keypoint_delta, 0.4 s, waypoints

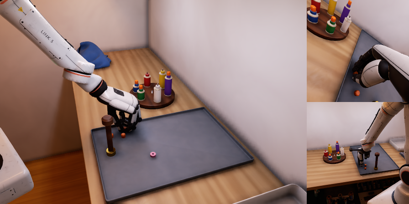R -108 577 746, -1 100 0, 97 1 23, 4, tips 21 54 177, 34 80 178, 8 79 177, -14 58 84, -30 58 76. Base. Camera 603, 0 53 85, 100 -1 0

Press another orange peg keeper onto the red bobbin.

R507453526504499500495499499t502515495i498491497m500494498r499501497l500501496 B500500500
